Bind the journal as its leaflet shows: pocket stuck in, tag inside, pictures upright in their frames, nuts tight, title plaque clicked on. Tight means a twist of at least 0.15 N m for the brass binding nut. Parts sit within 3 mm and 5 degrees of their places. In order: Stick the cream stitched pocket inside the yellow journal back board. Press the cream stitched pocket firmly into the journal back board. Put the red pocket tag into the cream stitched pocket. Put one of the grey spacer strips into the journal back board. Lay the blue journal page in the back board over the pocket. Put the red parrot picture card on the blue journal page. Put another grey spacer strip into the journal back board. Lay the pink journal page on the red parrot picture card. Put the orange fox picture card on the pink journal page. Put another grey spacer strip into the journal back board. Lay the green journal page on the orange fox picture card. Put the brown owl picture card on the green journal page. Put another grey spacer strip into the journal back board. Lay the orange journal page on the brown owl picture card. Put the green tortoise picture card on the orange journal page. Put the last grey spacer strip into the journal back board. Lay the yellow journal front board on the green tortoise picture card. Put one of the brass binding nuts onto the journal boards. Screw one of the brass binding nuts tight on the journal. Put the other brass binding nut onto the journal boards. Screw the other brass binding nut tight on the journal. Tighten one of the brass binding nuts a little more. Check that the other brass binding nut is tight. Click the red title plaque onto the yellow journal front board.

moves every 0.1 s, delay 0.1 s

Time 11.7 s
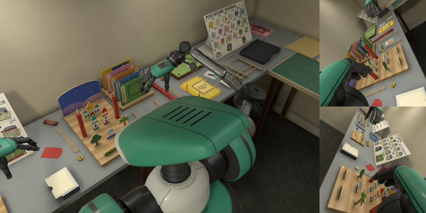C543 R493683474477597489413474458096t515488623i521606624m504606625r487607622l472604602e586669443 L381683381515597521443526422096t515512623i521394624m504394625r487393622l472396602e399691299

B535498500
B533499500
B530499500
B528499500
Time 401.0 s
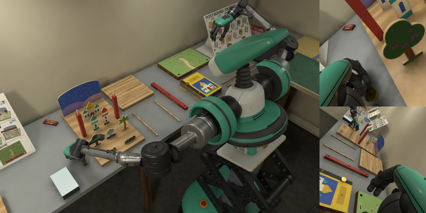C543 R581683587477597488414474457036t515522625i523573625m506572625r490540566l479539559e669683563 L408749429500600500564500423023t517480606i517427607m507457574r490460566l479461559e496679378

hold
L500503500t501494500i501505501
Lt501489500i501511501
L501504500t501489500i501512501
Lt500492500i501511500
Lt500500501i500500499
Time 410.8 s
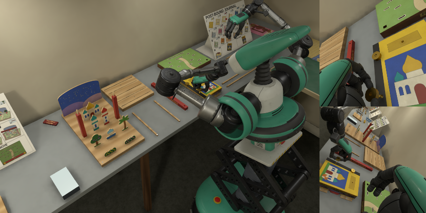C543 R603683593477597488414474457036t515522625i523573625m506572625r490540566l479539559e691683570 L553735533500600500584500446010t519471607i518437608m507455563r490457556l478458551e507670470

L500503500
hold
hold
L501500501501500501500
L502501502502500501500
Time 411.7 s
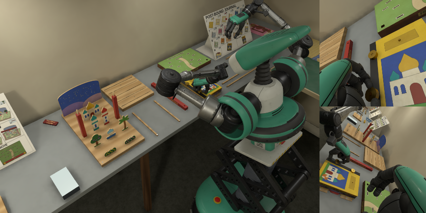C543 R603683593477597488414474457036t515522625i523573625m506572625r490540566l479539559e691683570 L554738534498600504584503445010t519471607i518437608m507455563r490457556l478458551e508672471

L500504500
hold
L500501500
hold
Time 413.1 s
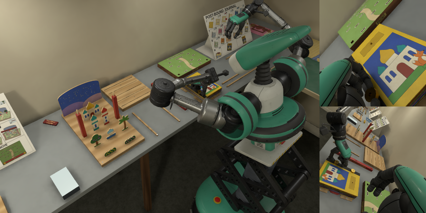C543 R603683593477597488414474457036t515522625i523573625m506572625r490540566l479539559e691683570 L554739534500600499533500405010t518471607i518437607m507455563r490457556l478458551e500674455

L499499501501547499500
L499499501501543499500
L500499501501542499500
L500499502501542500500e499510506
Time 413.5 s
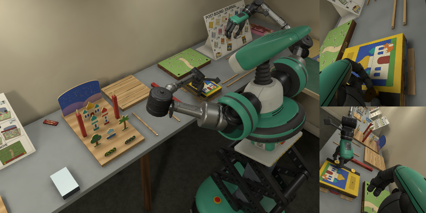C543 R603683593477597488414474457036t515522625i523573625m506572625r490540566l479539559e691683570 L554740534499600500465499406010t519471607i518437607m507455563r490457556l478458551e498675444

L500499502500543500500
L500500502500547500500e501518522
L500500502499553499500
L501500501499557499500e509517542
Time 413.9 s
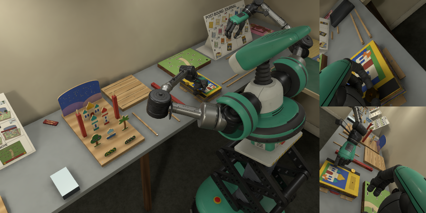C543 R603682593477597488414474457036t515522625i523573625m506572625r490540566l479539559e691683570 L554740534499600500418499443010t520471607i518438607m507455563r490457556l478458551e497681449

L501500501499560499500
L501500501500561500500e520508551
L501499501500561500500t496495497i501509496
L501499500499552500500e524500543
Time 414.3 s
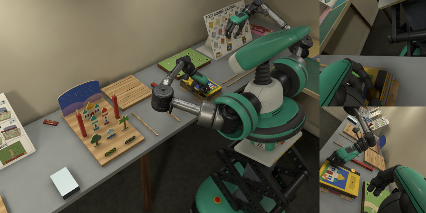C543 R603683593477597488414475457036t515522625i523573625m506572625r490540566l479539559e691683570 L555740534500600501402499521010t520471607i518438607m507455563r490457556l478458551e502687466

L501499501499541500500
L501499501499524501500
L501499501499510501500
hold
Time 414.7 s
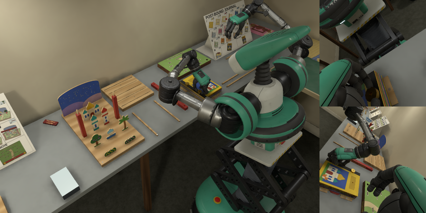C543 R603683593477597488414474457036t515522625i523573625m506572625r490540566l479539559e691683570 L555740534501600501430500571010t519471607i518437607m507455563r490457556l478458551e509687478

hold
Lt498496499i502508497
L501498501500499501500t499499499i500503499
L501498502500493500500t500501500i500499500
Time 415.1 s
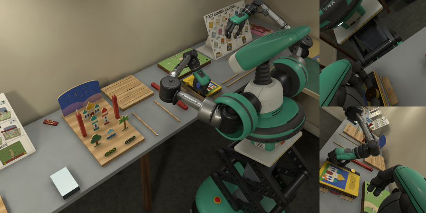C543 R603682593477597488414474457036t515522625i523573625m506572625r490540566l479539559e691683570 L555740534500600500431500573010t519471607i518437607m507455563r490457556l478458551e510687479

L500498502500483500500
L500499501499465500500t500502500i500498500e485498476
L499499500499449500500t500503500i500498499
L498499499500441500500t499506500i499495500m500500501r500501501l500500501e476495452
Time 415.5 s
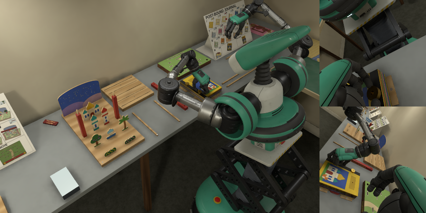C543 R603683593477597488414474457036t515522625i523573625m506572625r490540566l479539559e691683570 L555739535500600501416499554012t519472607i518435608m507455563r490457556l478458551e507687475

L499499499500439499500i499494500m500501505r500502503
L499499499500438499500t499502499m500500506r500503504l501502505e484486450
L499499499500439499500t499500499i500498500m500500506r500502506l500501503
L500498499501446499500m500500506r500501504l501503504
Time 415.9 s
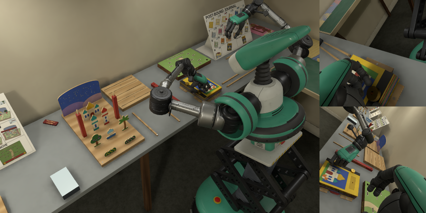C543 R603683593477597488414474457036t515522625i523573625m506572625r490540566l479539559e691683570 L554740535499600500404499473020t518478607i517429608m507456567r490459559l478459553e498684456

L501498499501454499500m500501505l501502503e501471477
L501499499501458500500r500500502l501501503
L500499499500460500500r500500502
Re500500499 L501500499500461500500r500500502e501495498
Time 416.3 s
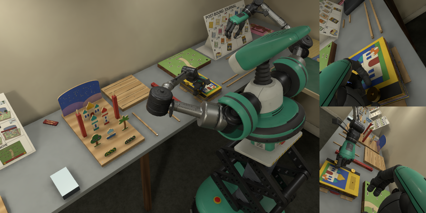C543 R603683593477597488414474457036t515522625i523573625m506572625r490540566l479539559e691683570 L554739535500600500437500422020t517477606i517429608m507456573r490460563l479462557e498673445

L501500499500460500500r500500502l500500501e498511504
L500500499500455500500
L500500500500449500500
L501499500500445500500e514489543
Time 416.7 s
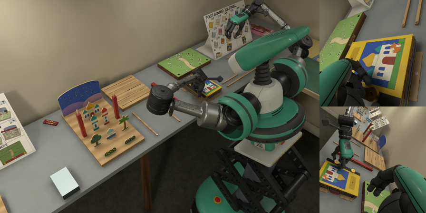C543 R603683593477597488414474457036t515522625i523573625m506572625r490540566l479539559e691684570 L554739534500600500496500400020t517477606i517429608m507456574r490460566l479462559e498673447

L501500500500441501500
L500499500500445501500e523492553
L501501499499455501500
L500501499499471501500
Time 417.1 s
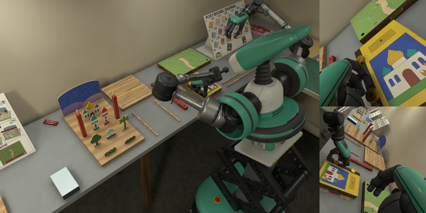C543 R603683593477597488414474457036t515522625i523573625m506572625r490540566l479539559e691683569 L554739534501600501567500426020t517477606i517429608m507456574r490460566l479462559e505670465

L500503499499487501500
L500503499
hold
hold
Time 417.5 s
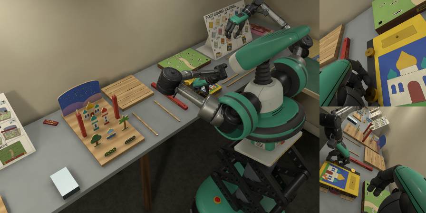C543 R603683593477597488414474457036t515522625i523573625m506572625r490540566l479539559e691683570 L554740534500600501584501446020t517477606i517429608m507456574r490460566l479462559e508671472

hold
L499499499t500495500i500505500
L498497499
L498498499i500505500
L499499500500501500500i501505500
